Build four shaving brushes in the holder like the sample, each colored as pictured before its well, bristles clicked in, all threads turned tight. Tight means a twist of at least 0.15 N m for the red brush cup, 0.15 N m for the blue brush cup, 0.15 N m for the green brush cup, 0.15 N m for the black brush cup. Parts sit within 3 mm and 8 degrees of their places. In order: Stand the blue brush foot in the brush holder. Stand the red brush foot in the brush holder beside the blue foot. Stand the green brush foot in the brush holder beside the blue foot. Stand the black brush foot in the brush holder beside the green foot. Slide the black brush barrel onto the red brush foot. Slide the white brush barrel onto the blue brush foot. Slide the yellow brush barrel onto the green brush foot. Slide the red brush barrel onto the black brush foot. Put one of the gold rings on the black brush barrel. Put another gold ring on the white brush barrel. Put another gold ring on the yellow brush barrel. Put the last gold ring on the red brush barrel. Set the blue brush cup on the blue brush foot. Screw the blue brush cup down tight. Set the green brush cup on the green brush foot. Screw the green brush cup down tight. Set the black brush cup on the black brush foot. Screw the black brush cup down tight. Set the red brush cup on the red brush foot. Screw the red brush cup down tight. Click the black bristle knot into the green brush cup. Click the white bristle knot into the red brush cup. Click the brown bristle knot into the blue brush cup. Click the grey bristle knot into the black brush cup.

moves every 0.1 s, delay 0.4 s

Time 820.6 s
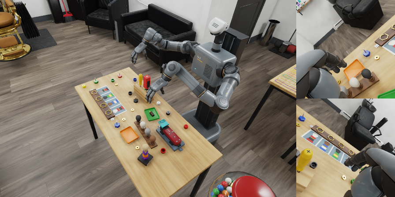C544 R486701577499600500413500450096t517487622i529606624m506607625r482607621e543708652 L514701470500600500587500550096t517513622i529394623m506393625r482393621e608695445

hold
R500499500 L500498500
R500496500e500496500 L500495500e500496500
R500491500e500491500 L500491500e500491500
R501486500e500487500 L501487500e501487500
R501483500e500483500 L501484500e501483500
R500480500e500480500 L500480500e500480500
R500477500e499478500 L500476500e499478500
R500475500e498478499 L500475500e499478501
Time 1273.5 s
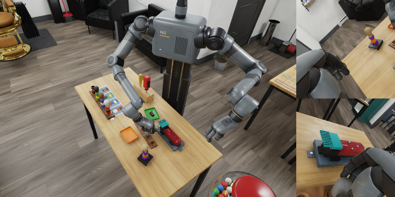C544 R502744433500600500598500482030t516524623i526570624m506571624r487540562e448666512 L587692387500600500591500542058t517490624i527416625m506415625r487460566e655650471

R469450512501529499500t507545478i498476492m500475489
R460459516501529499500r500501499
R453468519501529500500
R448477521501529500500
R445484521500528500500
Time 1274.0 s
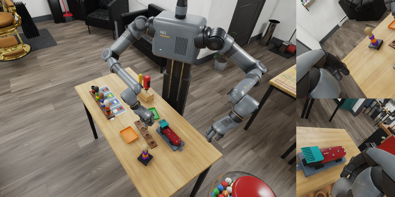C544 R498721434500600499589500455029t516525623i526570624m506571625r487541557e438660523 L587692387500600500591500542058t517490624i527416625m506415625r487460566e655650471

R443491522500528500500
R442495523501529500500
R443498524501529501500
R445500525501528501500e508486537
R447501529501528500500e512489537
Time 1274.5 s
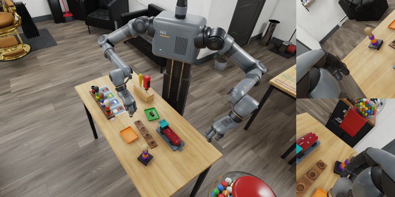C544 R472704444500600499553499415029t516525623i526570624m506571625r486542556e430649549 L587692387500600500591500542058t517490624i527416625m506415625r487460566e655650471

R449501534500528500500e515490536
R451501539500529501500e520495538
R455501542501529501500
R459501546501529501500
R462501549501529501500 L500500500
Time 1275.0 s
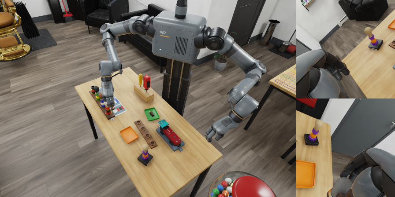C544 R442702458501600500503500400029t516525623i526570624m506571625r486542556e432639570 L587692387500600500591500542058t517490624i527416625m506415625r487460566e655650471

R465502552501529501500
R467502554501529500500
R470502556501529500500
R473502556501529500500
R474504557501529500500
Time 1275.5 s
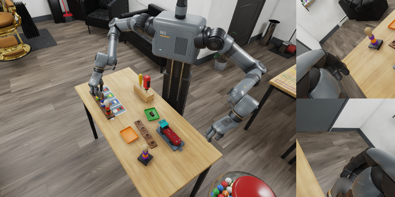C544 R419702481500600499451499413029t516525623i526570624m506571625r486542556e446638590 L587692387500600500591500542058t517490624i527416625m506415625r487460566e655650471

R475507558502529500500e532508512
R476512557502529500500e528510507
R477519555501530500500e525515502
R479529550501529500500e520521496
R483537541501527500500e514526490
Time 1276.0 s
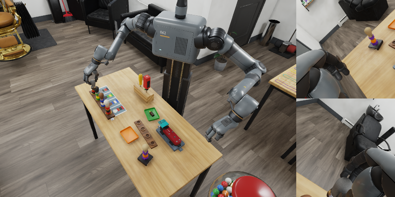C544 R403703510501600498413500450029t516525623i526570624m506571625r486542556e466642603 L587692387500600500591500542058t517490624i527416625m506415625r487460566e655650471

R489539527501523500500
R495535513501518500500
R500522504501510500500
R501508500
hold
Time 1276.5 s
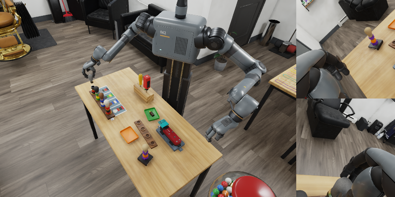C544 R392712535500600499400500496029t516525623i526570624m506571625r486542556e477651603 L587692387500600500591500542058t517490624i527416625m506415625r487460566e655650471

hold
hold
hold
R500500501
R500500501
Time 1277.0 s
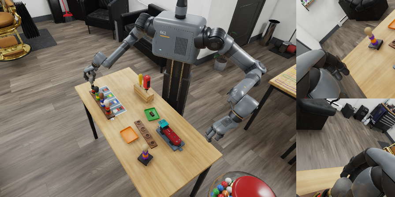C544 R390724540500600500402500517029t516525623i526570624m506571625r486542556e479658599 L587692387500600500591500542058t517490624i527416625m506415625r487460566e655650471

hold
hold
R499501500
R499503500
R499504499
R499504499
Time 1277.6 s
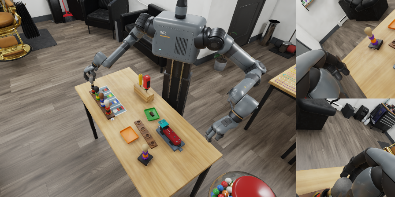C544 R390724541500600500402500517029t516525623i526570624m506571625r486542556e479658599 L587692387500600500591500542058t517490624i527416625m506415625r487460566e655650471

R499504500
R500505500
R500505500
R500505500
R501505500
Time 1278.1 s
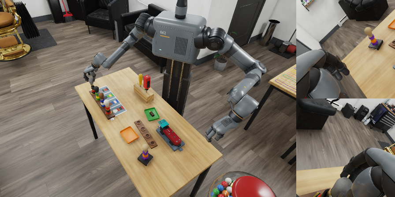C544 R390725540500600500402500517029t516525623i526570624m506571625r486542556e479659598 L587692387500600500591500542058t517490624i527416625m506415625r487460566e655650471

R501507500
R500509501
R500511501
R499501501
hold
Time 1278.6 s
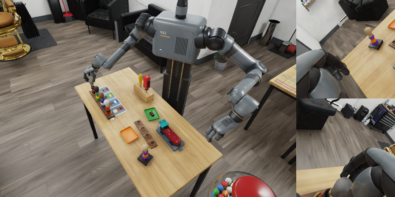C544 R390727540499600500401499517029t516525623i526570624m506571624r486542556e479660597 L587692387500600500591500542058t517490624i527416625m506415625r487460566e655650471

hold
hold
hold
hold
hold
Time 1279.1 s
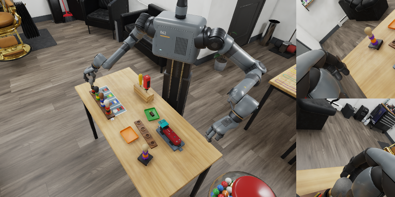C544 R389727540499600500401499517029t516525623i526570624m506571624r486542556e479660597 L587692387500600500591500542058t517490624i527416625m506415625r487460566e655650471

hold
R501500501
R502498501500500499500
R501495501
R499493500
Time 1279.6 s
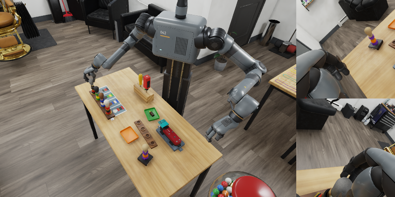C544 R389727540500600500402500517029t516525623i526570624m506571624r486542556e479660597 L587692387500600500591500542058t517490624i527416625m506415625r487460566e655650471

R499495500
R500497500
R500498500
hold
hold
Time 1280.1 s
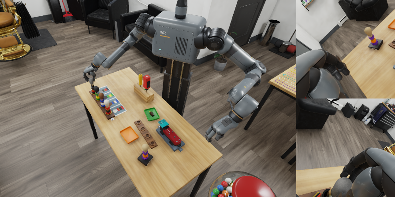C544 R389725541500600500402500517029t516525623i526570624m506571624r486542556e479659598 L587692387500600500591500542058t517490624i527416625m506415625r487460566e655650471

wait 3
R500501499
R501502499
R501503499
R501504499
R500504499
R500505500
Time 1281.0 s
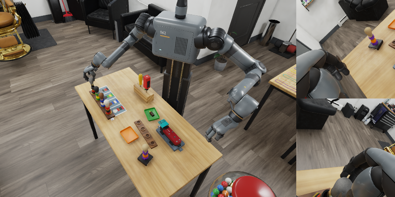C544 R389724540500600500402500517029t516525623i526570624m506571624r486542556e479659598 L587692387500600500591500542058t517490624i527416625m506415625r487460566e655650471

R500505500
R500505500
R500505500
R501505501
R500504501
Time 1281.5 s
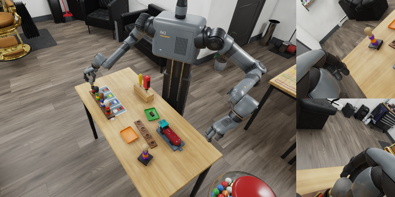C544 R390726540500600500401500517029t516525623i526570624m506571624r486542556e479660597 L587692387500600500591500542058t517490624i527416625m506415625r487460566e655650471

R500505501
R500505500
R500504500
hold
hold
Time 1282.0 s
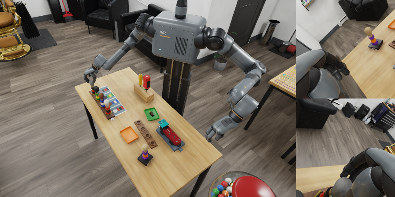C544 R390729540501600500401501517029t516525623i526570624m506571624r486542556e479661597 L587692387500600500591500542058t517490624i527416625m506415625r487460566e655650471

hold
R500505500
R500508501
R501511501
R501514501
R500515501
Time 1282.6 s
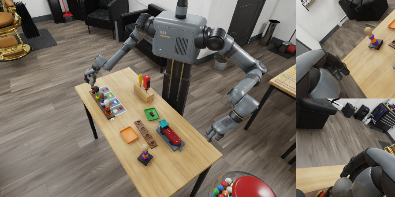C544 R390730540500600500401500517029t516524623i526570624m506571624r486542556e479661596 L587692387500600500591500542058t517490624i527416625m506415625r487460566e655650471

R500517501
R501518502
hold
R500518502
R500519502500501498500
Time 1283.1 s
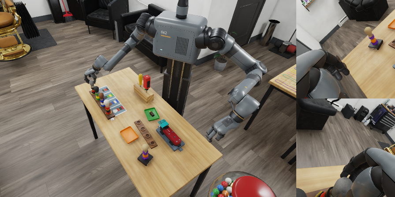C544 R390730540499600500401499517029t516524623i526570624m506571624r486542556e480662596 L588692387500600500591500542058t517490624i527416625m506415625r487460566e655650471

hold
hold
R500516502
R499512502
R499508502
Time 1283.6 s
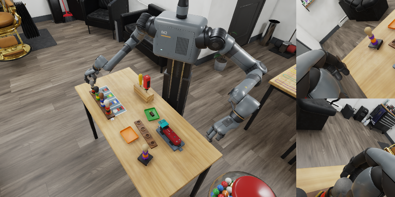C544 R390730540498600500401498517029t516524623i526569624m506570624r486542556e480662595 L588692387500600500591500542058t517490624i527416625m506415625r487460566e655650471

R499505501
R499504501
R499502501
hold
hold
R500500500
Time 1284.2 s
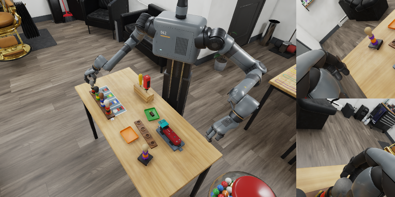C544 R390730540499600500402499517029t516524623i526569624m506570624r486542556e480662596 L587692387500600500591500542058t517490624i527416625m506415625r487460566e655650471

hold
R499501500
hold
hold
hold
Rt503525492i499488497m500487496
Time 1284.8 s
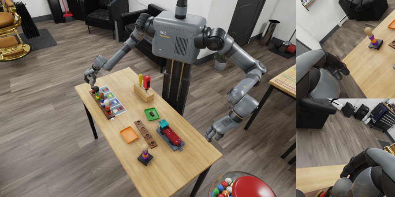C544 R390730540500600500402500518029t516524623i526569624m506570624r486542556e480662596 L587692387500600500591500542058t517490624i527416625m506415625r487460566e655650471

R500502500500499500500t499500500i500499500m500499500
Rt500499500i500501500m500501500
R500502501t500499500i500502500m500502500
R500502501500499500500t501500500i500503500m500502500
R500499500t500499500i500503500m500503500
R499485500500500500500t501491499i501509500m500509500r500499504
R497470502500501500500t501486499i501514500m500514500r500499505
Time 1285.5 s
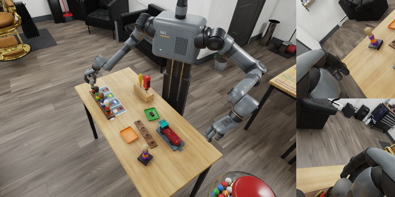C544 R390730540500600500401500517034t516521624i526570624m506571624r486542556e480662596 L587692387500600500591500542058t517490624i527416625m506415625r487460566e655650471

R489460513t501486500i501515500m500515500r500500506
R479456525500501500500i501509500m500508500r500499506
R472458532t500497501i500502500m500502500r500499505e489475514
R469462535
R473471529i500499500
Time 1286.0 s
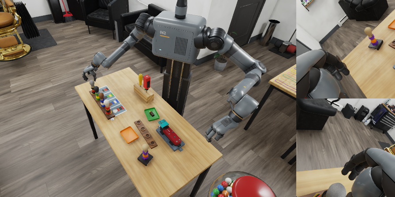C544 R389724540500600500401500517050t517513623i527580624m506581624r487541560e480660598 L587692387500600500591500542058t517490624i527416625m506415625r487460566e655650471

R481479521r500500501
R491488511
hold
hold
hold
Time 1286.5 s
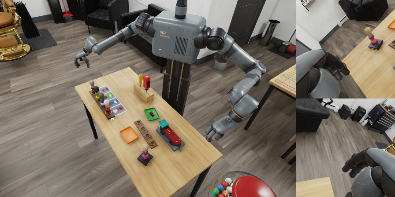C544 R375702557500600499402500518066t517505624i527588624m506588625r487540566e475648604 L587692387500600500591500542058t517490624i527416625m506415625r487460566e655650471

R499500500
hold
hold
hold
hold
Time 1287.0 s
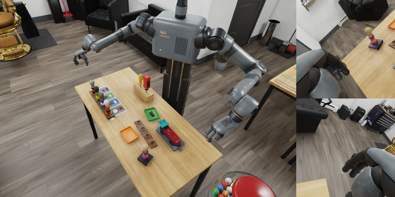C544 R373700559500600500402500518066t517505624i527588624m506588625r487540567e474647604 L587692387500600500591500542058t517490624i527416625m506415625r487460566e655650471

hold
hold
hold
hold
hold
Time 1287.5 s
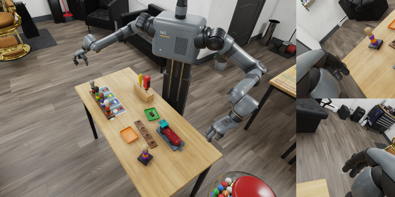C544 R373700559500600500402500518066t517505624i527588624m506588625r487540567e474647604 L587692387500600500591500542058t517490624i527416625m506415625r487460566e655650471

hold
hold
hold
hold
hold
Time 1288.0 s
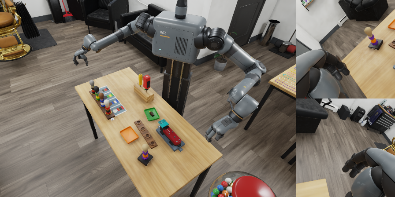C544 R373700559500600500402500518066t517505624i527588624m506588625r487540567e474647604 L587692387500600500591500542058t517490624i527416625m506415625r487460566e655650471

done
